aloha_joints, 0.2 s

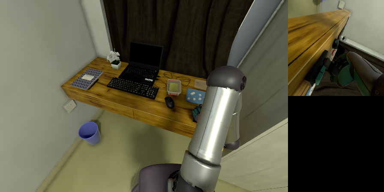R joints 22 50 -35 126 -64 -95 -59, 465 -206 66, 90 -32 -30, 34 94 0, 36, tips 14 22 124, 21 72 125, 4 72 126, -13 69 121, -28 68 110. Torso joints 560. Base. Camera 21 154 695, 68 1 -74, 1 -100 0
[0.376, 0.864, -0.609, 2.193, -1.108, -1.659, -1.028, 0.37, 0.014, 0.022, 0.124, 0.021, 0.072, 0.125, 0.004, 0.072, 0.126, -0.013, 0.069, 0.121, -0.028, 0.068, 0.110, 0.560, 0.000, 0.000, 0.000]

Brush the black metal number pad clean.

[0.362, 0.872, -0.590, 2.130, -1.079, -1.617, -0.981, 0.21, 0.017, 0.059, 0.110, 0.020, 0.050, 0.118, 0.005, 0.060, 0.121, -0.012, 0.065, 0.120, -0.028, 0.068, 0.110, 0.559, 0.000, 0.000, 0.000]
